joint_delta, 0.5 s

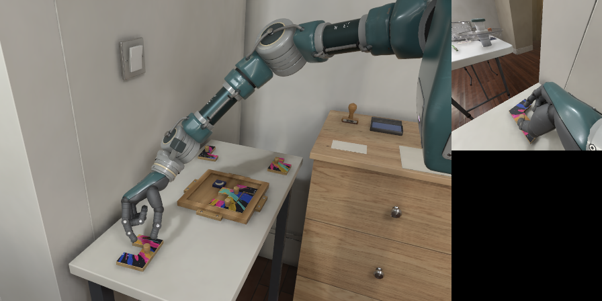R joints 77 21 -130 61 11 30 118, 563 28 50, -40 49 -77, 78 63 0, 14, tips 15 26 124, 16 67 126, 7 43 74, -10 40 66, -21 40 59. Torso joints 819. Base. Camera 167 529 550, 35 -83 -43, -92 -40 3

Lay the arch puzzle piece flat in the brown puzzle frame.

R467491511473501502482491t500506500i500493499m500500501r500500501l500499500 B500500500
